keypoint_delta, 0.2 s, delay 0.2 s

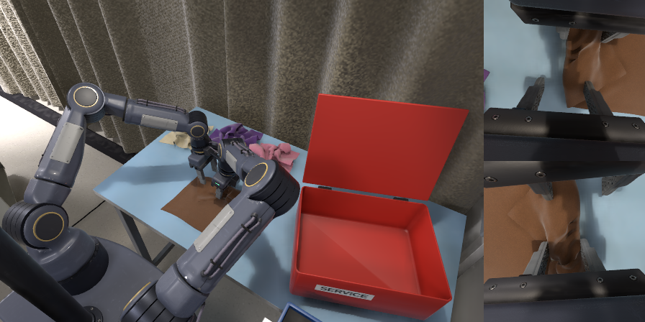R -64 847 680, -16 98 11, 53 -1 85, 47. L -119 835 742, 10 99 -6, -54 0 -84, 60. Base. Camera 868, 0 72 70, 100 0 0

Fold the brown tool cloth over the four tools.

R500502500503500503498500495 L500500500 B500500500
